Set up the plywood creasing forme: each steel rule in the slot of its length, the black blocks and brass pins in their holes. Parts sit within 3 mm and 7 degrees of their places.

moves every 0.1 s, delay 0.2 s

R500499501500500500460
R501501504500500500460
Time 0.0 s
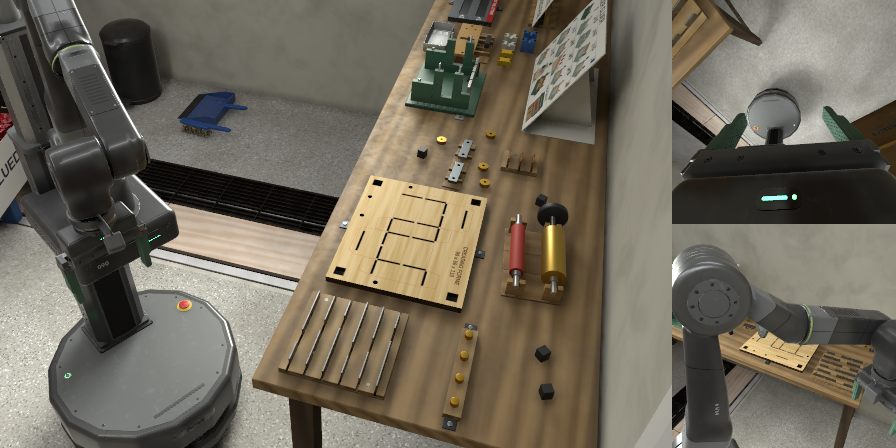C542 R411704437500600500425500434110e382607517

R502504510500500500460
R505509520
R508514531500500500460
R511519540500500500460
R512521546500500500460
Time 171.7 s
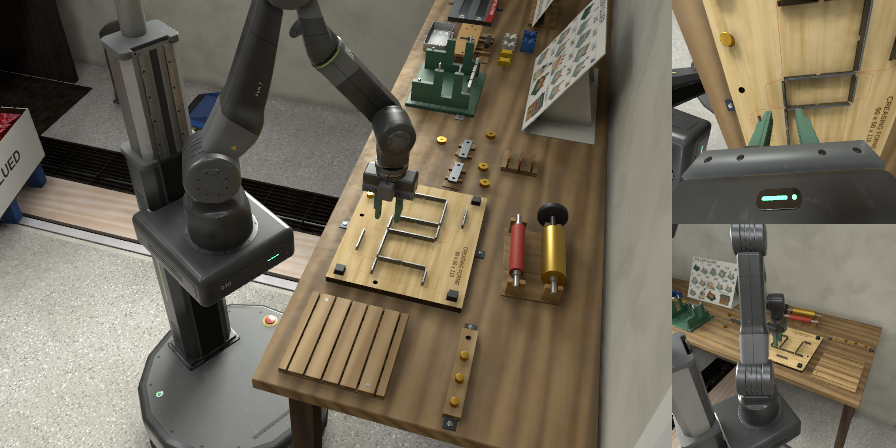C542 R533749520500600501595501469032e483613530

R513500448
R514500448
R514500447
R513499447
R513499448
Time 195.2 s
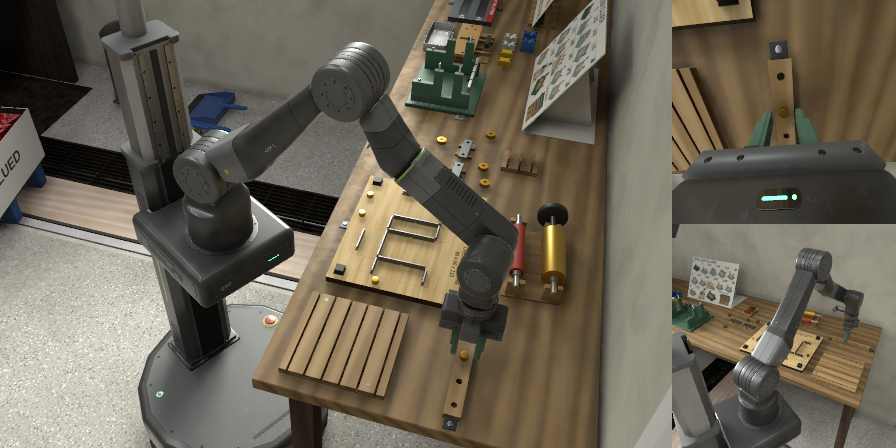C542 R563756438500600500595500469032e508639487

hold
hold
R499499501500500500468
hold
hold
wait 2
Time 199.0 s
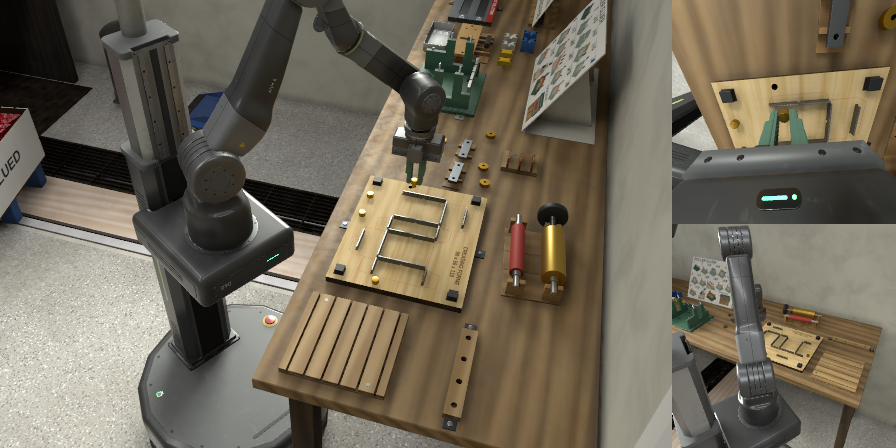C542 R549748560500600500595500469014e489619550

R499507507
hold
hold
hold
hold
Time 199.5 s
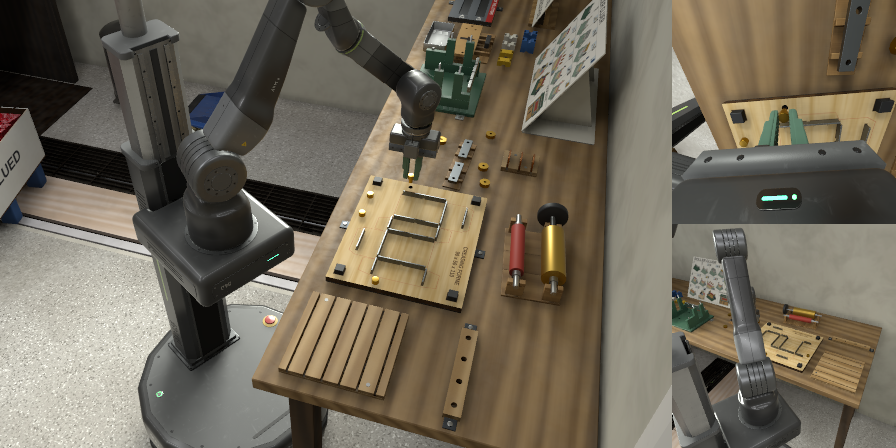C542 R548751565500600500595500469014e490621553

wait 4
R500504498
R500508498
R500509499
R499508500
R499507500
R499507499
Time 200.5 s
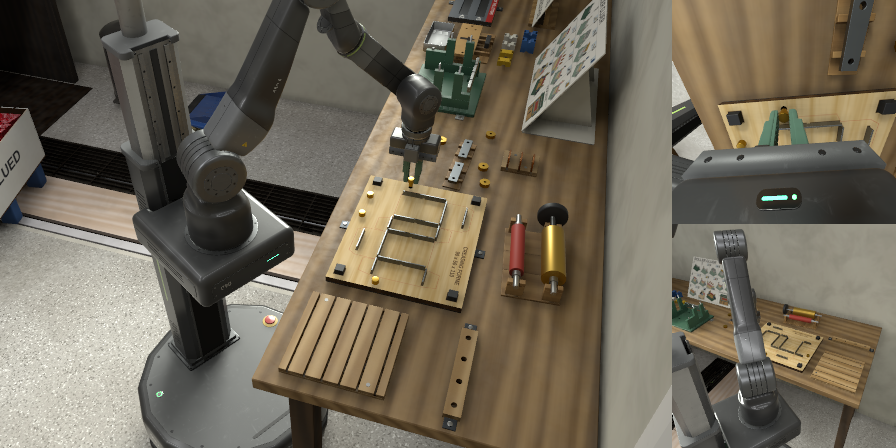C542 R548754565500600500595500469014e492623554

R500507499
R500506499
R499503499
hold
hold
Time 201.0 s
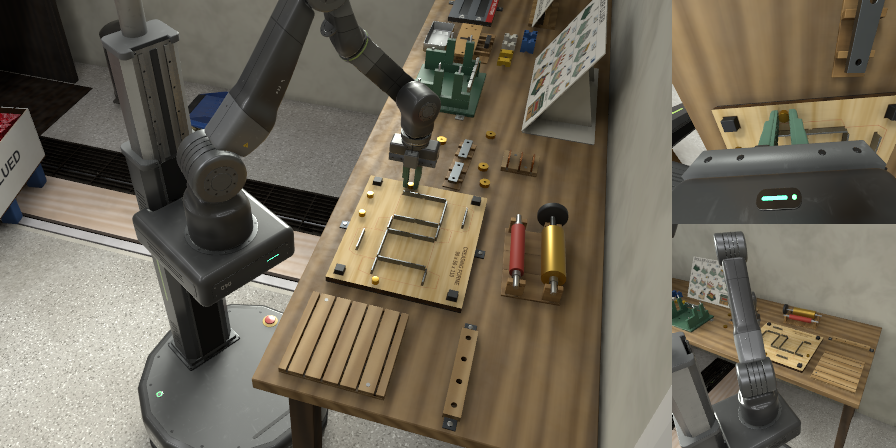C542 R548758565500600501595500469014e494624555

R499501499500500500514
hold
hold
hold
hold
hold
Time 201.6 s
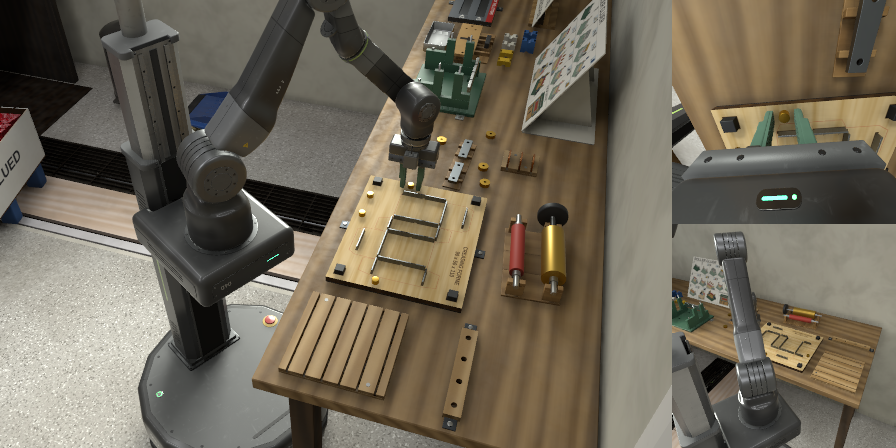C542 R548758565500600500595500469028e495625555

R499494500
R499487500500500500540
R499477500500500500540
R500467499500500500540
R499458499500500500540
R499453499500500500540
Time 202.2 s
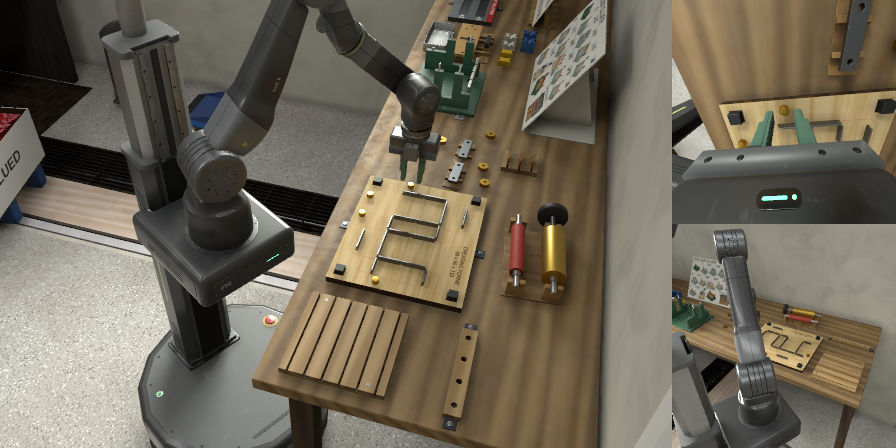C542 R548749565500600500595500469041e489620552

R500456500500500500540
R500463500500500500538
R499474500
R499485499
R500493499
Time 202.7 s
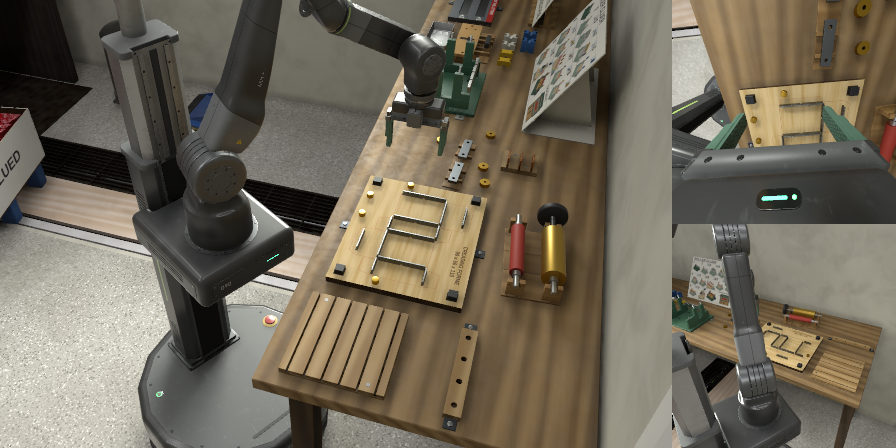C542 R548727565500600500595500469110e477613546

hold
hold
hold
hold
hold
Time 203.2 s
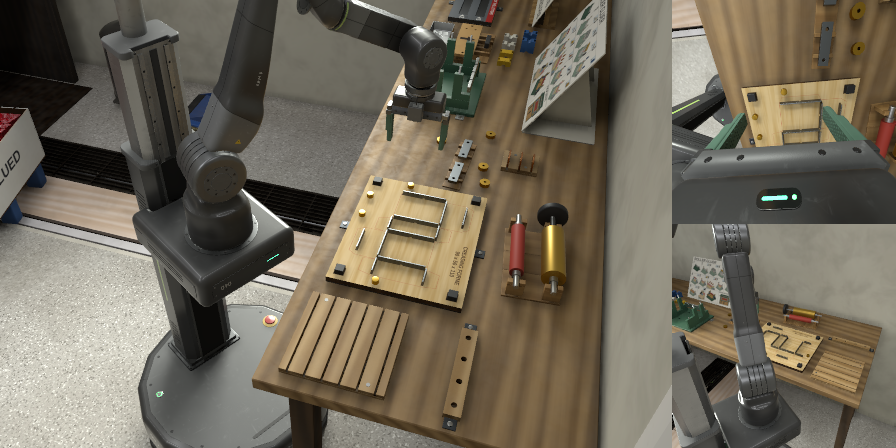C542 R548726565500600500595500469110e476612545

hold
hold
hold
hold
hold
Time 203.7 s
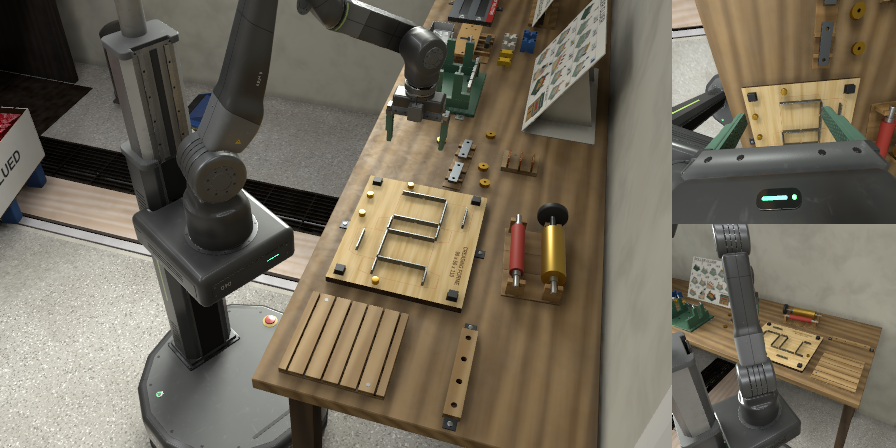C542 R548726565500600500595500469110e476612545

done
